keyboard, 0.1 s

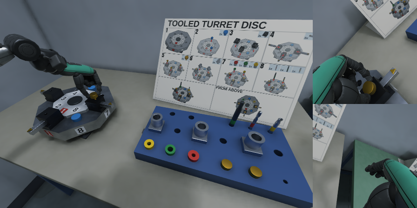R 472 77 85, -1 100 0, 67 0 74, 96, tips 15 -12 123, 21 106 124, 4 106 125, -13 107 122, -28 104 102. L -253 279 407, 0 100 1, -54 1 -84, 8, tips 6 -30 125, 26 -61 126, 6 -45 69, -10 -42 62, -21 -40 57. Base. Head 17 32. Camera 384, -3 65 76, 100 5 0

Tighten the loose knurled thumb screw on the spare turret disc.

L> x8 thumb -4 5 1 index 3 -5 2
